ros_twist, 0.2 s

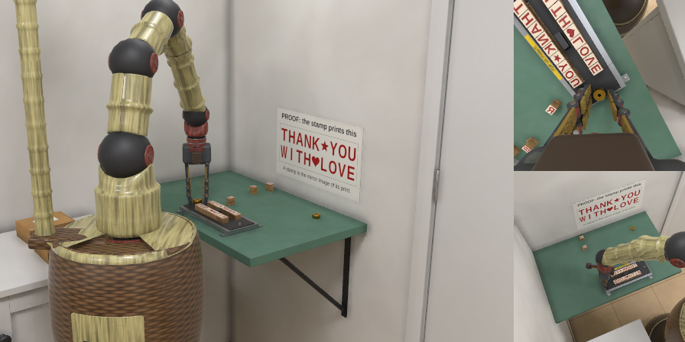R 581 -81 43, 0 0 -100, -18 98 0, 34. Camera -1448 -416 723, 96 7 -28, 7 -100 1

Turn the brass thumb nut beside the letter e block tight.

twist: {linear: {x: -0.002, y: 0.000, z: 0.001}, angular: {x: 0.00, y: 0.00, z: 1.89}}
gripper: {position: 0.034}
